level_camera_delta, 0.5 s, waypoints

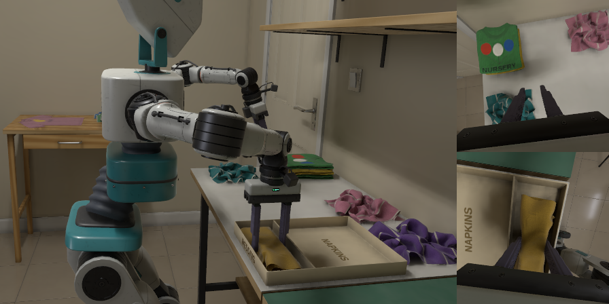R 122 487 1065, 0 100 0, -97 0 -23, 59. L 156 363 1659, 33 94 7, 22 0 -98, 40. Base. Camera 513, 1 23 97, 100 -5 0

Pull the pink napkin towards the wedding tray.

R500502499500500500511 L500500500 B500500500
